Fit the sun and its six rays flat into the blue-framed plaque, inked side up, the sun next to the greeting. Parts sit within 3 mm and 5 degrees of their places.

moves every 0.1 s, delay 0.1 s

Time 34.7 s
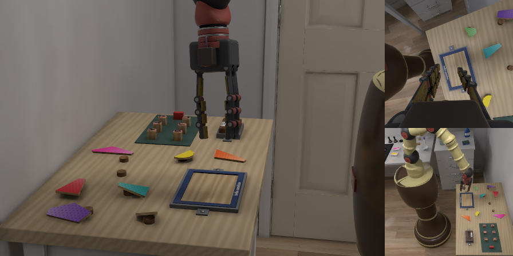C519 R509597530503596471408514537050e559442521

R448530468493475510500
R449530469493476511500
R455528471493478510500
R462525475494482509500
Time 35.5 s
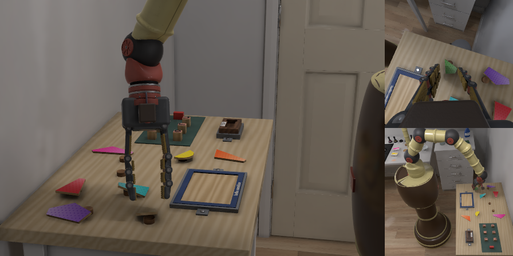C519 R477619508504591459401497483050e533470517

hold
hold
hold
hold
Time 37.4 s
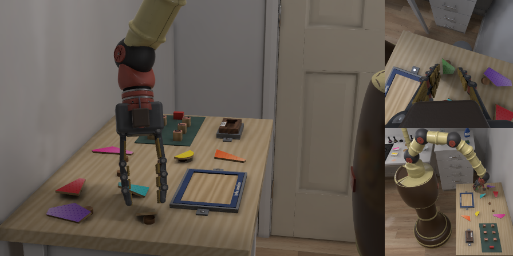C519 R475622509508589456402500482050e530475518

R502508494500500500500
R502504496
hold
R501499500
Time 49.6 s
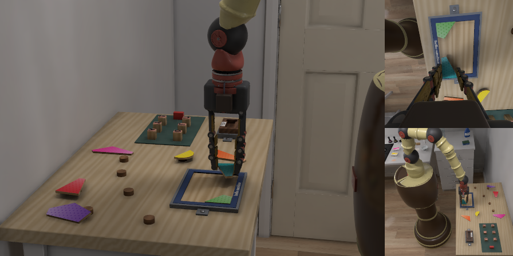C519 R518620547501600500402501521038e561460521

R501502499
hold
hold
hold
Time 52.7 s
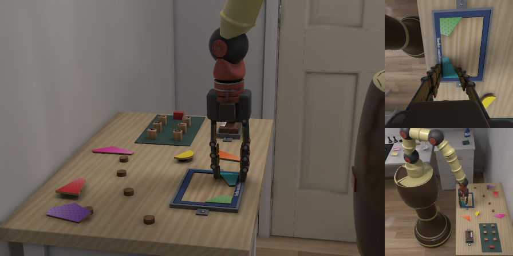C519 R519625548503600499402503518045e559463523

hold
hold
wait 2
R501496499
R501492499500500500507
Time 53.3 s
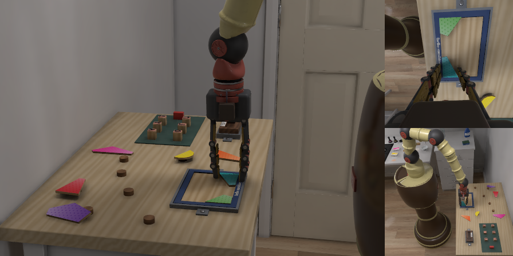C519 R519625548503600499402503518045e559463523

R500485500
R499480501500502500500
R492482506500506501500
R484488511500511500500
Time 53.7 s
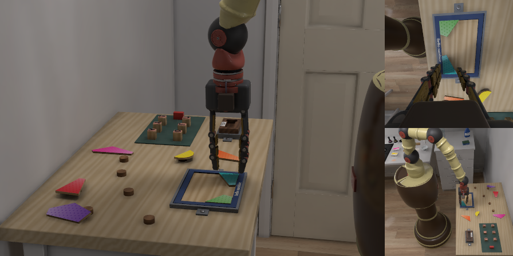C519 R519620548502600499402503519045e561459522

R470493520500519500500
R458497529501526500500
R450498535501531500500
R447498537501534500500
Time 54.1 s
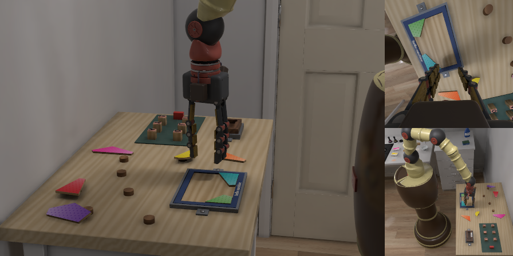C519 R504617558502600499413503549052e557462525

R446497538501535501500
R446498538501536501500
R446497537502536501500
R446497537502535501500
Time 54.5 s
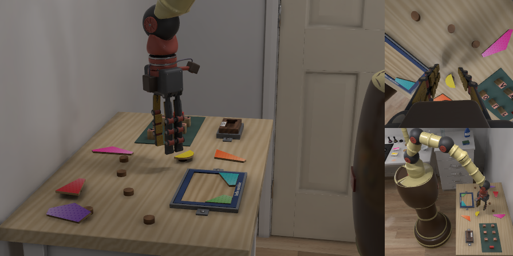C519 R480617575502600498449503586052e545473533

R446497536502534502500
R448498535502533502500
R454500531502529502500
R462503526501525502500
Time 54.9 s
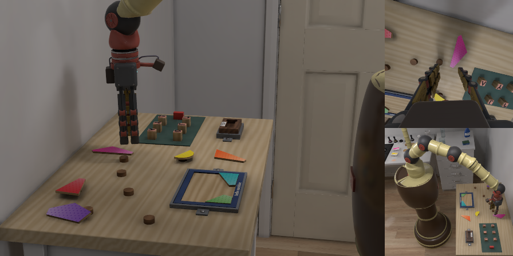C519 R458617590501600499496501600052e534489541

R474508517501517502500
R486511509501510501500
R495510502501504501500
R499505500
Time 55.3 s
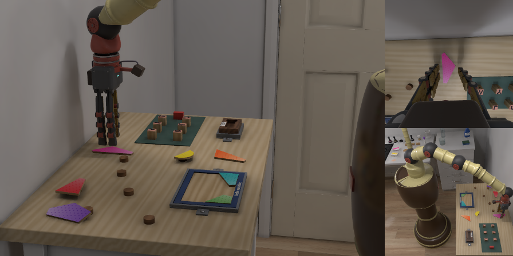C519 R448621597501600499519501598052e528505545

hold
R501499499
hold
hold
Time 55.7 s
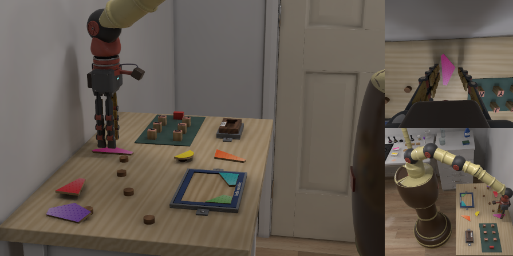C519 R447623597500600499519501598052e527507545

hold
hold
R502497497
hold
hold
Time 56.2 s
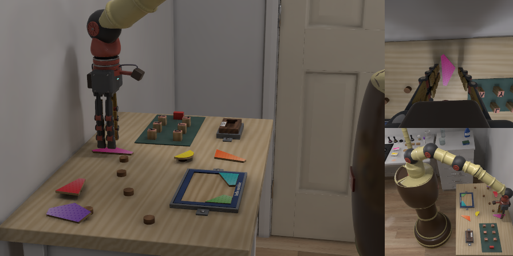C519 R447623597500600499519501598052e528507545

hold
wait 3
R502499498
R503501498500501500500
R503505498
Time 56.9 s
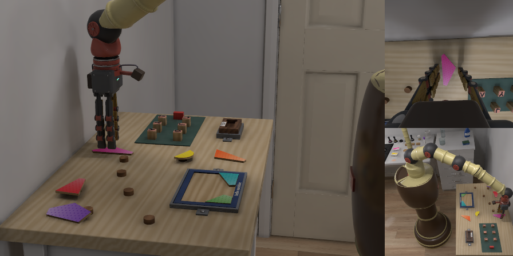C519 R447623597500600499518501598052e528507545

R503508498
R502507498
R502504499
hold
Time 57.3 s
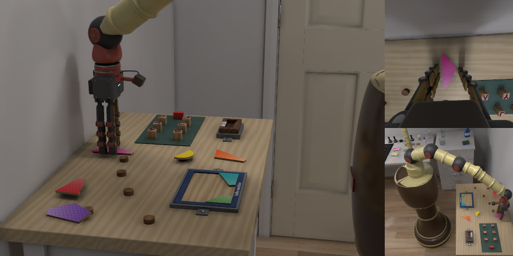C519 R448627596500600499519501598052e527509545

hold
R501497498501500500487
hold
hold
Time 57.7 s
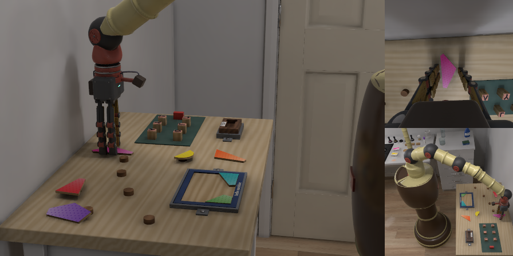C519 R448627596500600500519500598052e527509545

hold
hold
hold
hold
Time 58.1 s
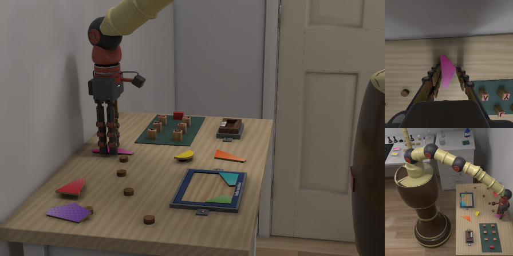C519 R448627596500600500519500598042e527509545

hold
R502494499500500501497
R502488498
R502480498
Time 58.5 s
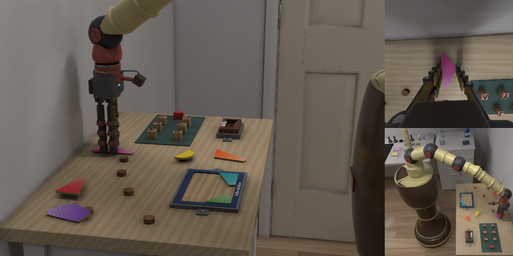C519 R448626597500600500519500598039e527508545

R504473496500501500500
R508478493500502499500
R507489494
hold
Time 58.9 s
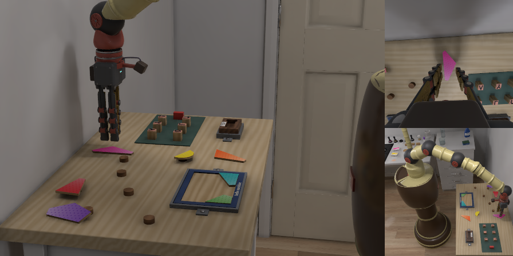C519 R450618595500600500521500598039e529500544

hold
hold
hold
hold
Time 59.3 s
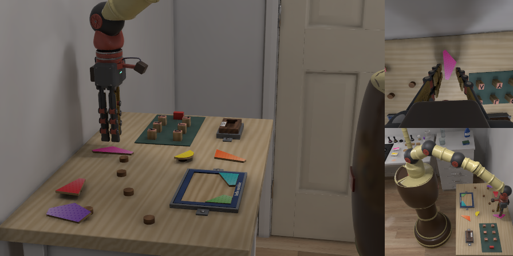C519 R450618595501600500521500598039e529500544

hold
hold
hold
R499503500500500500514
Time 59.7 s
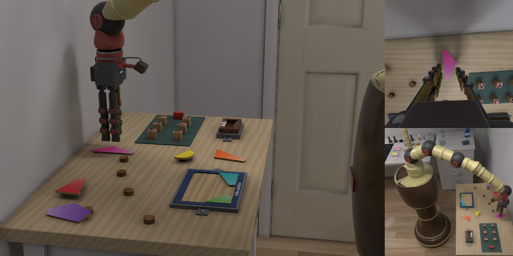C519 R450618595500600500521500598039e529499544

R498507502500499500500
R497511503
R497509503500499501500
R499505501500499501500
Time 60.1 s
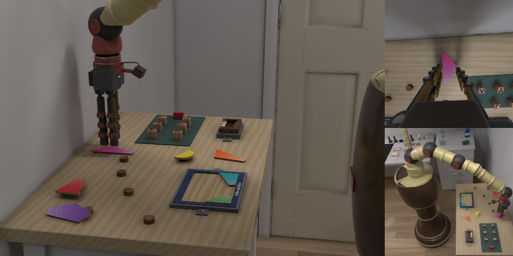C519 R448622596501600499520501598039e528504545

R501499499
hold
hold
hold
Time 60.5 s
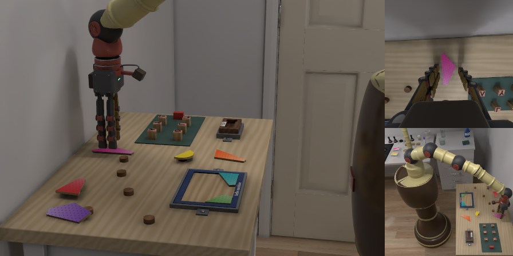C519 R448623597500600499519501598053e528505545

hold
hold
hold
hold
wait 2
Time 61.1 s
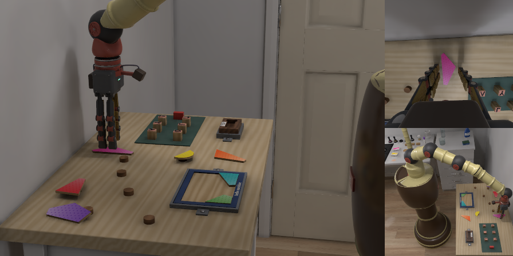C519 R448623597500600499519501598053e528506545

R501499499
R501502499
R501506499
R502508499
R502506498
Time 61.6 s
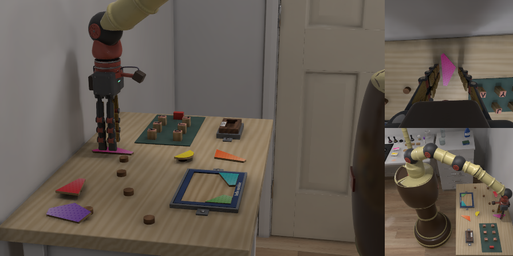C519 R448625597500600499519501598053e527507545

R501503498
hold
hold
R502498499500500500486
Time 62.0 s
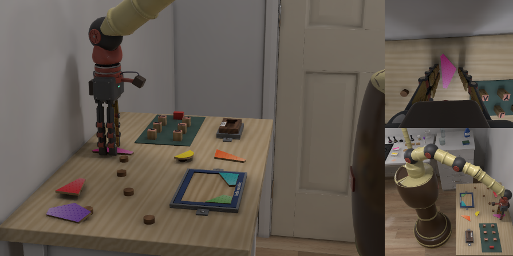C519 R448627597500600499519501598053e527509545

R502498499
hold
hold
hold
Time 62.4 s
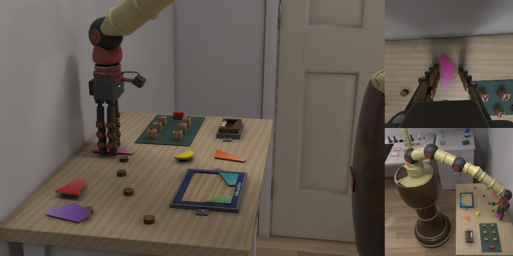C519 R448627597500600499519501598053e527509545

hold
hold
hold
hold
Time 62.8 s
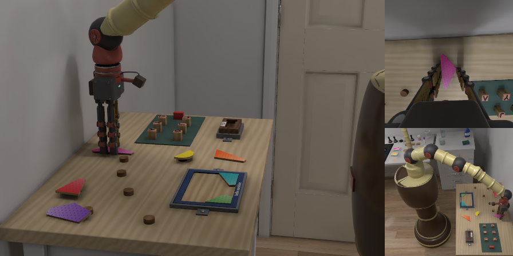C519 R448627597500600499519501598042e527509545

hold
R501494499
R501488498
R502479498
R505474496
R512477490500503499500
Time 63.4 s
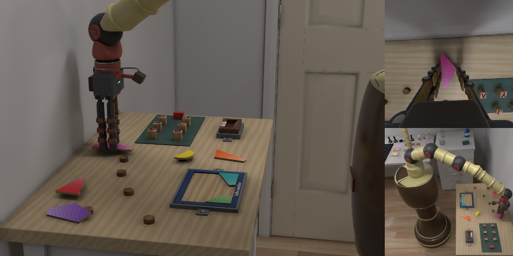C519 R448623597500600499519501598042e528506545

R522486482500506499500
R533493473500510499500
R542496466500512499500
R549497460500514498500
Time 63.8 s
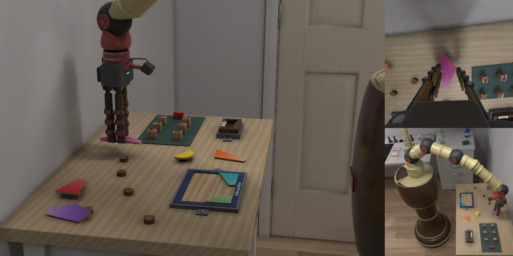C519 R456617590500600500528500596042e532491542

R554498456500516498500
R556498455500517498500
R557499455500517498500
R556499455500516497500
